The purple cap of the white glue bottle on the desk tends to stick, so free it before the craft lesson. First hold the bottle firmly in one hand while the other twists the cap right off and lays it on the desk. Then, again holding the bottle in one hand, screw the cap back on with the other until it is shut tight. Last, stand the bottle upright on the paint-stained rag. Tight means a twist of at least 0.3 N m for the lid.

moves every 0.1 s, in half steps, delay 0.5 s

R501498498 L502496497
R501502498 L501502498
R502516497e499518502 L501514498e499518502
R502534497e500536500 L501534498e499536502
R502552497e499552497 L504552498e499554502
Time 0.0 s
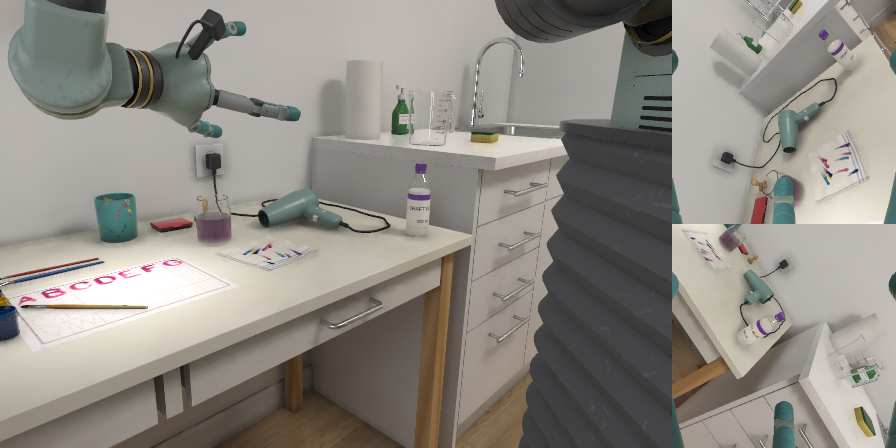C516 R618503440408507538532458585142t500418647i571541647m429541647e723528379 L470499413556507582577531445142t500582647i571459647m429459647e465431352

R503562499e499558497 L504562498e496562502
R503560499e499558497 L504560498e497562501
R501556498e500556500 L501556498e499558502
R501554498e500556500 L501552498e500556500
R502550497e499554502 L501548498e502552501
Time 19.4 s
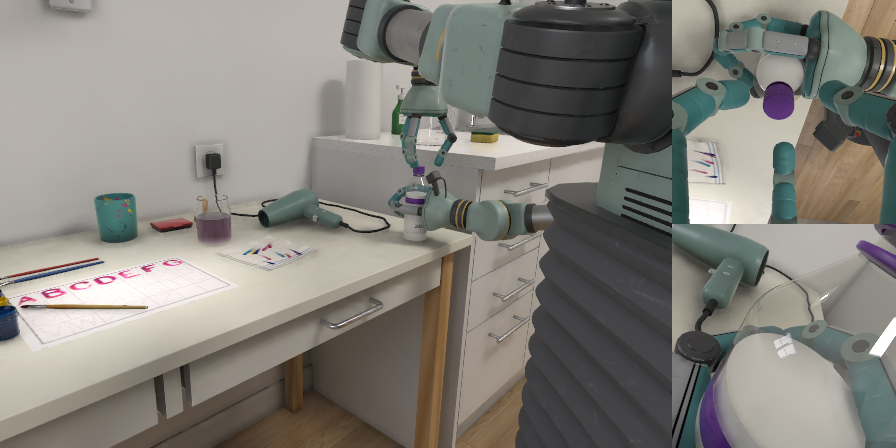C516 R534558510422500562562500578000t500493642i505502640m496503640e630538427 L545532497500600500600500497054t500535646i530482647m470483646e515474433

Lt500490497i487507495m512507495
Lt500508503i511493504m488493505
Rt500528478i462481456 L502500497t500502503i507495504m496498504
Lt500495503i506496503m494496504
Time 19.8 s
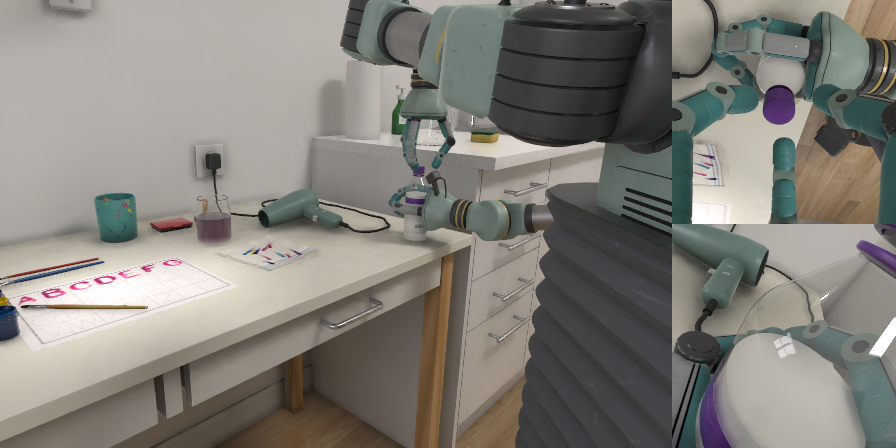C516 R534558510422500562562500578000t500494641i505503641m496503640e630538427 L545533497500600500600500497043t500531646i525486646m475485645e515476433

Li502499501m498499501
Ri461481455m537481459 Lt500497500i498501500m502501500
Lt500494496i485509494m515508494
Lt500483490i471517484m529516484
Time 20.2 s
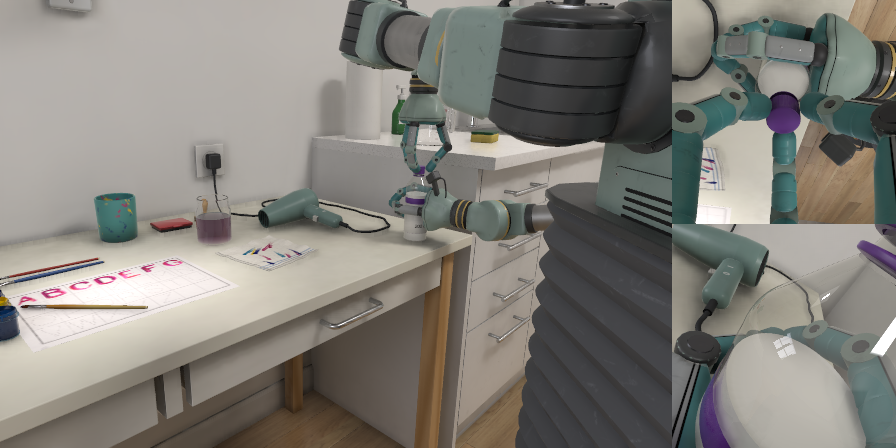C516 R534558510422500562562500578000t500494641i505503641m496503640e630538427 L545536498500600500600500497023t500522643i517491643m484491643e515477434

Lt500473482i463521472m536521471
Rt500527479i461481454m537481458 Li467519474m531518475
Lt500480488i472514481m524514483
Lt500477486i469516477m527515479
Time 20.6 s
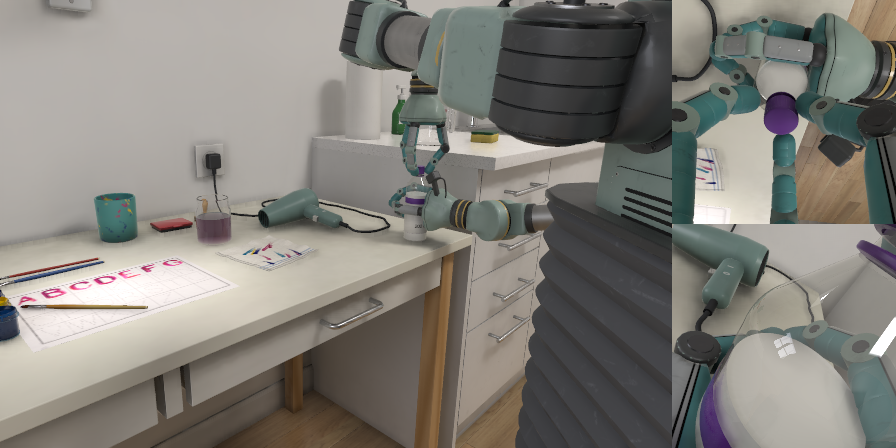C516 R534558510422500562562500578000t500494641i505503641m496503640e630538427 L545536498500600500600500497031t500518647i523486647m478488647e515477434

Lt500475484i466518473m530517475
Lt500473483i464519471m532518473
Rt500526480i461481453
Lt500474483
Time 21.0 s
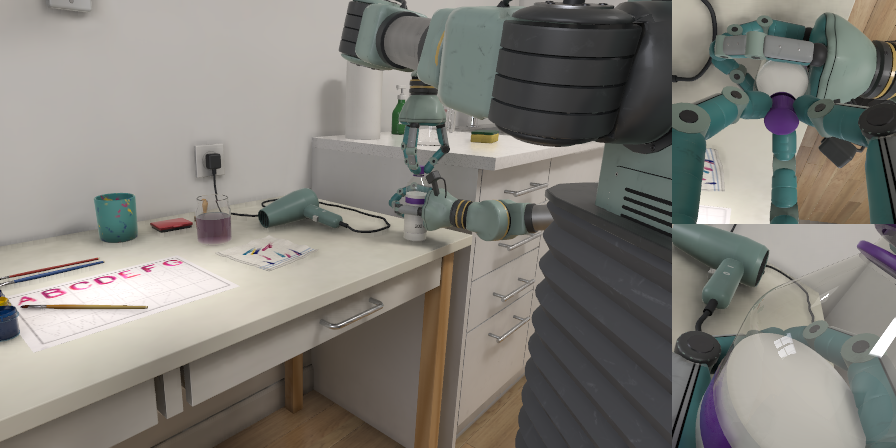C516 R534558510422500562562500578000t500494641i505503641m496503640e630538427 L545536498500600500600500497016t500516644i517492644m488493643e515477434

hold
hold
hold
hold
Rt500525481i460482452m538482457 L502494497
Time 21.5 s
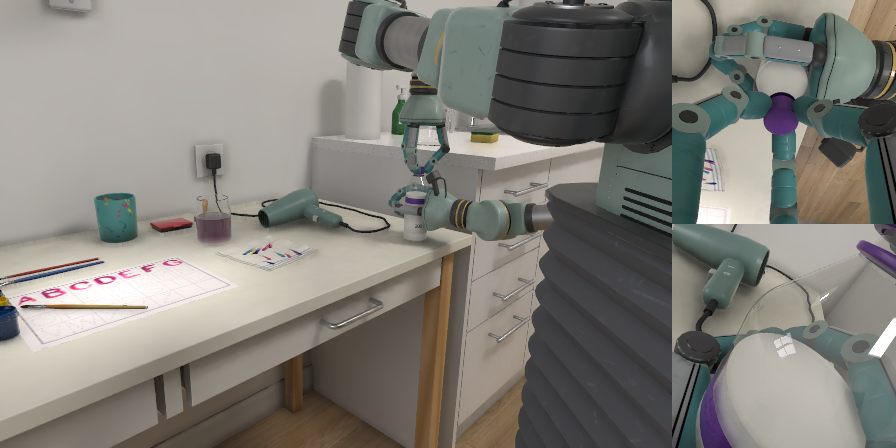C516 R534558510422500562562500578000t500494641i505503641m496503640e630538427 L545536498500600500600500497016t500515644i517491644m488493643e515477434

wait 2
L502494497500486500500
L504494498500472500500
L503494499500462500500
Rt500524482i460481451 L503494499502458501500
L503494499502456501500i463517470m530521473
L503494499500456500500e510514506
Rt500529476i464479459m535479461 L501494498500456500500t500477486i465513475m526522477
L501494498500458500500t501474483i461513470m528524472
L501494498500468500500i460512470m527525473
